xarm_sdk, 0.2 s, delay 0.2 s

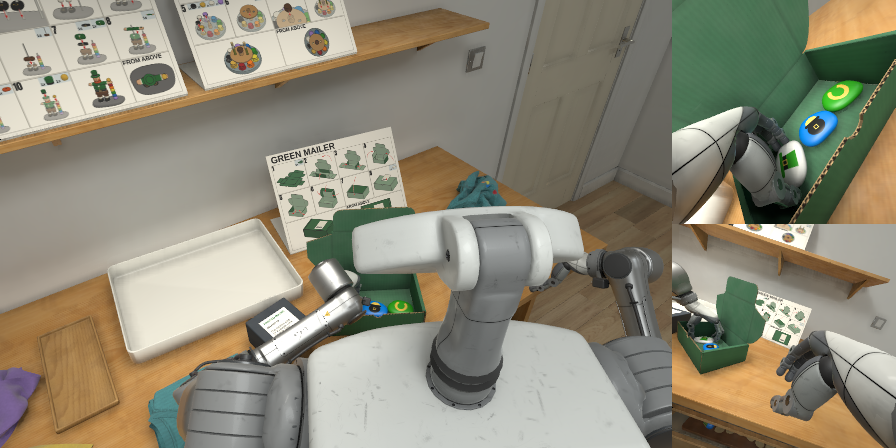R 549 -363 974, 15 45 -88, 85 39 34, 30, tips 15 27 134, 25 74 135, 6 73 135, -11 74 132. L 617 62 839, 2 5 -100, -92 39 0, 63, tips 12 -8 134, 26 -88 136, 7 -86 136, -12 -80 131. Base. Camera -211 137 1780, 78 -5 -62, -7 -100 -2
right.set_servo_cartesian([549.0, -363.3, 974.4, 158.8, -18.8, 121.9])
right.set_gripper_position(246)
right.move_thumb(14.7, 27.3, 134.4)
right.move_index(24.9, 73.6, 135.2)
right.move_middle(6.3, 73.5, 135.0)
right.move_ring(-11.1, 73.9, 131.6)
left.set_servo_cartesian([616.5, 61.8, 839.5, 179.9, 3.1, -113.2])
left.set_gripper_position(513)
left.move_thumb(11.7, -8.3, 133.9)
left.move_index(25.5, -87.9, 135.5)
left.move_middle(6.7, -86.2, 135.7)
left.move_ring(-11.7, -80.0, 131.0)
base.move(0.0, 0.0, 0.0)

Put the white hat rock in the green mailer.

right.set_servo_cartesian([549.0, -363.4, 974.3, 158.8, -18.8, 121.9])
right.set_gripper_position(245)
right.move_thumb(15.1, 27.3, 134.5)
right.move_index(24.9, 73.8, 135.5)
right.move_middle(6.7, 73.2, 134.7)
left.set_servo_cartesian([616.8, 61.2, 846.1, 179.9, 3.0, -113.3])
left.set_gripper_position(637)
left.move_thumb(10.6, -3.0, 133.9)
left.move_index(25.6, -96.5, 135.5)
left.move_middle(6.7, -96.8, 135.7)
left.move_ring(-11.7, -94.2, 131.0)
